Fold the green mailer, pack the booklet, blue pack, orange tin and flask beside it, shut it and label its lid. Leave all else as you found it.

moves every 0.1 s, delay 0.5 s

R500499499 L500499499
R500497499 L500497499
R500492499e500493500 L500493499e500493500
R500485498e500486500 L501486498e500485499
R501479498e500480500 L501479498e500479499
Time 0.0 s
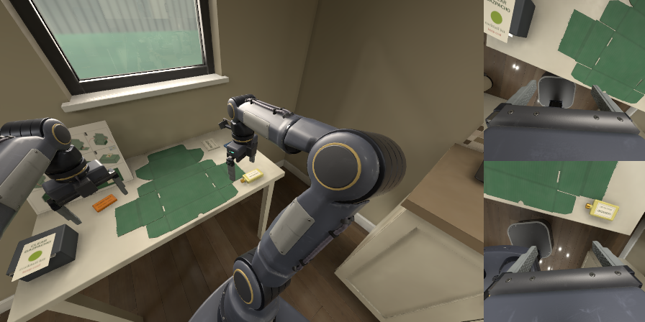C540 R500606363500600500559500581110e538539295 L400603321500600500559500581110e423552247 E447540

R501475498e500479500 L500474498e500479501
R500472499e500478500 L500472499e500479502
R500475499e500478500 L500475499e500479501
R500477499e500478500 L500478499e500478500
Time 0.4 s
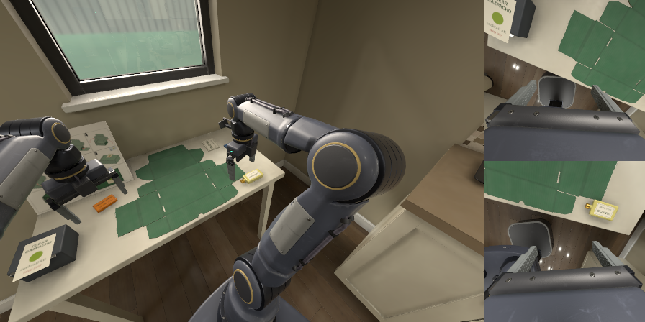C540 R500606364500600500559500581110e538539295 L400603321500600500559500581110e423552247 E447540

R500476499e500477500 L500476499e500478500
R500476498e500477500 L501476498e500478500
R500478498e500478500 L501477498e500478500
R500478498e500478500 L500478498e500478500
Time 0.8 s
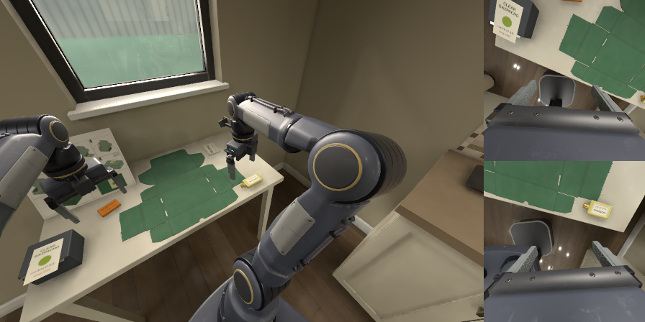C540 R500604364500600500559500581110e538539295 L400601321500600500559500581110e424552247 E447540

R500477499e500478500 L500478499e500478500
R500478499e499478500 L500478499e500478500
R500478499e499478500 L500478499e500478500
R500478498e500478500 L500478498e500478500
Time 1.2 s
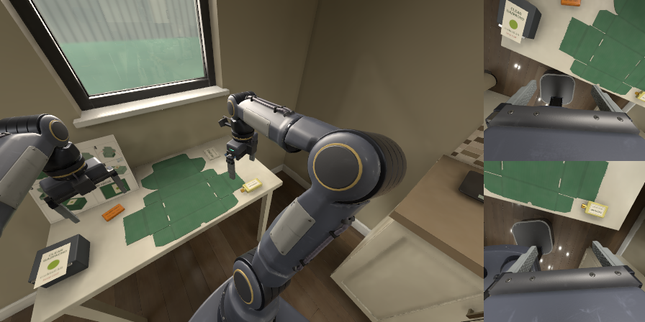C540 R500604363500600500559500581110e538539295 L400601321500600500559500581110e424552247 E447540

R501481498e500478500 L500481498e499478500
R501486498e500480501 L500485498e499480499
R500493499e499489501
R500497499
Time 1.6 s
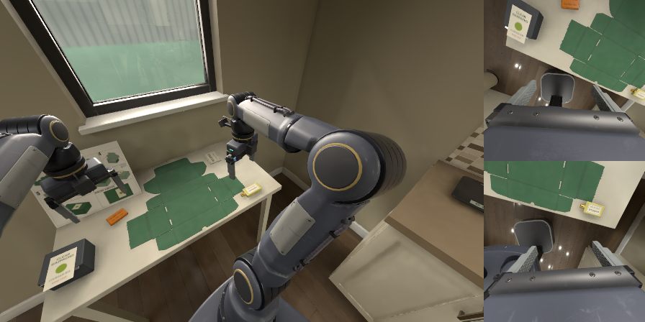C540 R500604364500600500559500581110e538539295 L400601321500600500559500581110e424552247 E447540

hold
hold
hold
E501500
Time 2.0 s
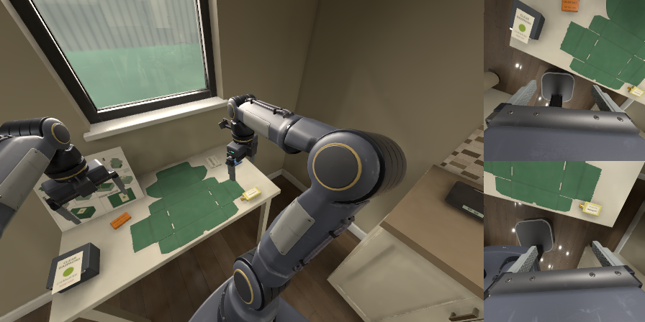C540 R500606364500600500559500581110e538539296 L400603321500600500559500581110e423552247 E447540

E515503
E542510
E577518
E609526
E633532
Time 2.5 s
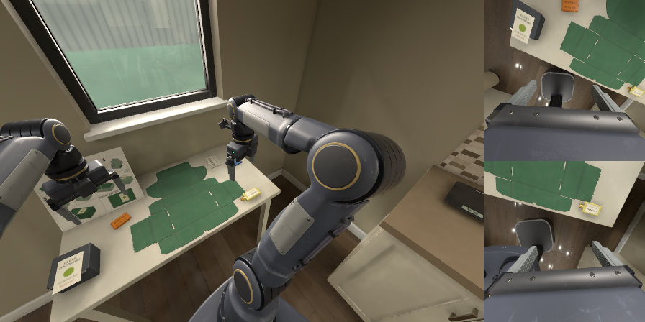C540 R500606364500600500559500581110e538539295 L400603321500600500559500581110e423552247 E447540

E643534
E639533
E618528
E587521
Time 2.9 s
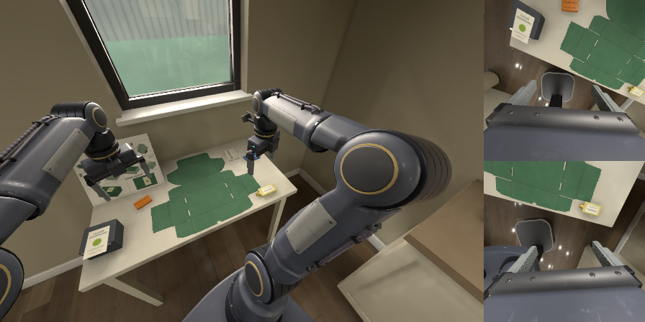C544 R532605360500600500577500564110e552538285 L425602344500600500577500564110e429551266 E461544

hold
hold
hold
hold
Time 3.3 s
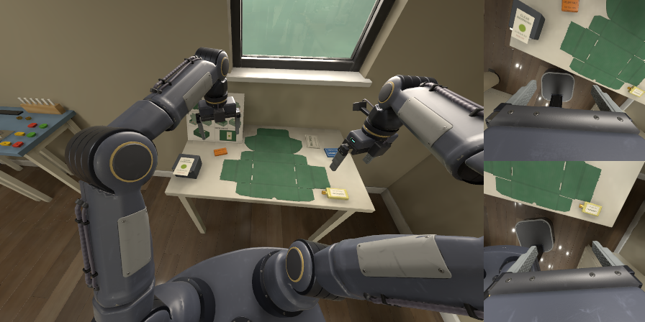C552 R601602319500600500600500507110e573535246 L504600369500600500600500507110e462549303 E496552

hold
hold
hold
B502499498
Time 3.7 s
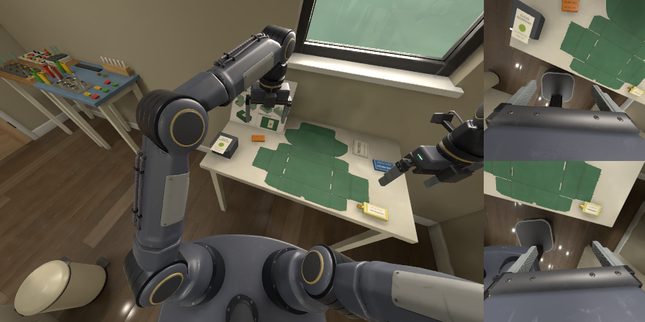C554 R610602307500600500600500495110e574535238 L520599368500600500600500495110e471548307 E503554

B508493491
L500499499 B517484480
B527474468
B535466458
B542459449
B545455445
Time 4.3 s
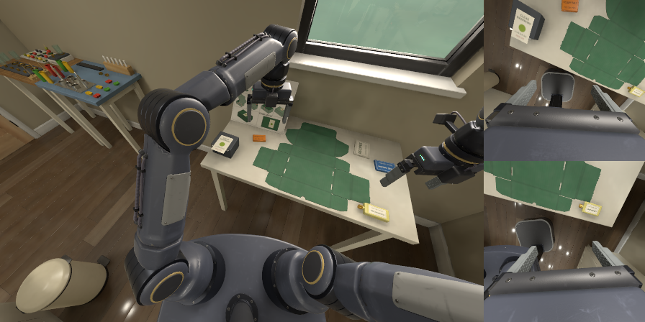C554 R611602307500600500600500495110e575535239 L521599368500600500600500495110e472548308 E503554

B547453442
B546454444
B541459449
B536465456
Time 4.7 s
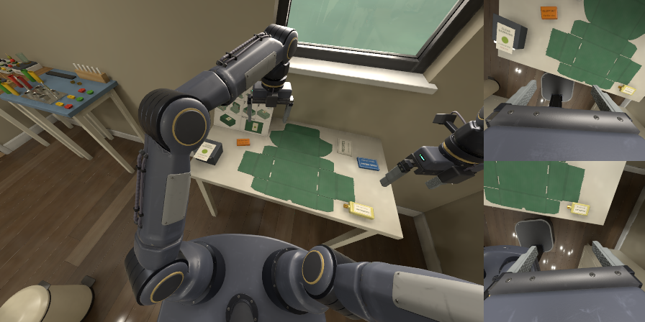C554 R611602307500600500600500495110e575535238 L521599368500600500600500495110e472548308 E503554

B529472465
B519482477
B509492489
L497499498
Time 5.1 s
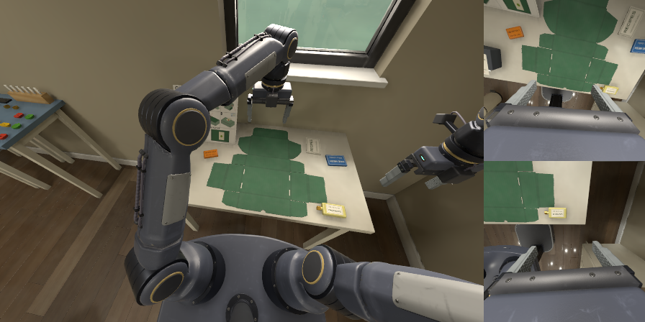C554 R611602306500600500600500495110e574535237 L521599367500600500600500495110e471548307 E503554

hold
hold
hold
hold
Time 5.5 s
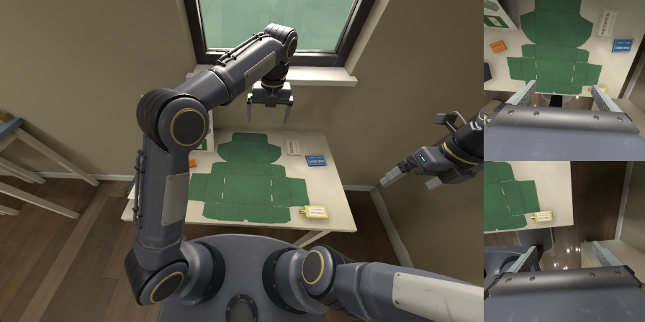C554 R610602306500600500600500495110e573535236 L520599367500600500600500495110e470548306 E503554

hold
hold
R490510509500500500460 L490511500500500499460
R481522520500500501460 L481523502500500499460
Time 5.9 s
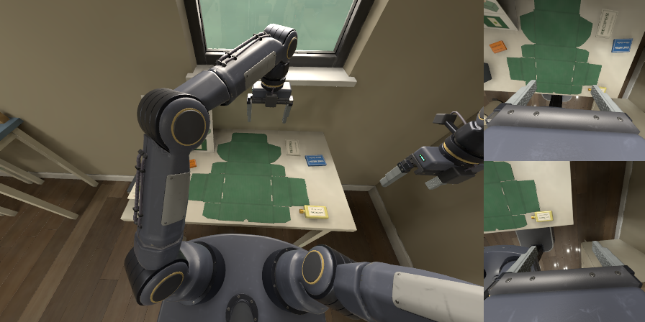C554 R611602307500600500600500495110e574535238 L521599368500600500600500495110e471548307 E503554

R472533530500500501460 L471534504500500499460
R468538535 L467539504500500499500
R465541537501500501500 L464543504500500498460
R465541537501500502460 L464543504500500498460
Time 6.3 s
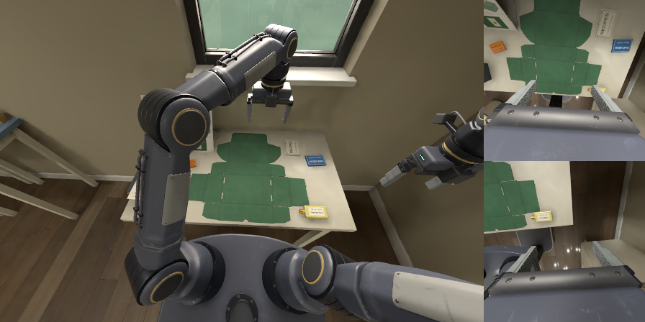C554 R610603308500600500600500495110e575535239 L520600368500600500600500495110e470548308 E503554

R464543538501500502460 L463544504
R464543539501500502470 L463545504500500499500
R464542539 L463544505500500498500
R465541538501500501500 L463543504
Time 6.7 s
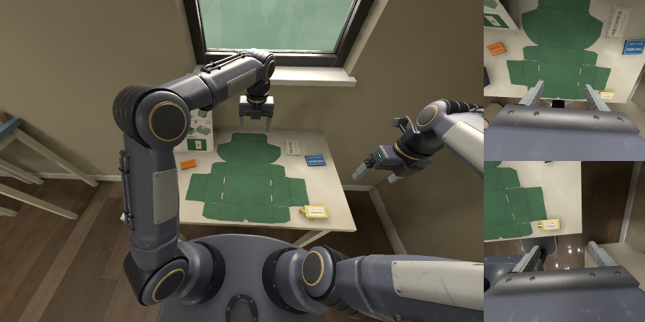C554 R598618322499600499600501495083e580535250 L508616370502600500600498495066e461546307 E503554

R464542539501500501500 L463544504500500499500
R465542539501500502500 L464545504500500499500
R464543539 L463545505500500498500
R465542539501500502500 L464544505
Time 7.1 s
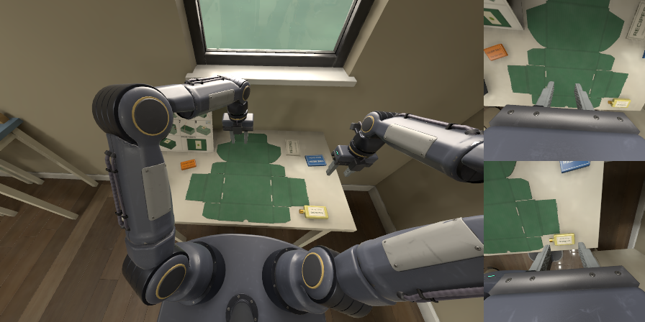C554 R583636337496600500600504495041e584538270 L493635372504600500600496495040e453547309 E503554

R465542538 L465543504501500498500
R468539536501500501500 L467540504
R473534531501500501500 L472534503500499499500
R479526525 L478526502
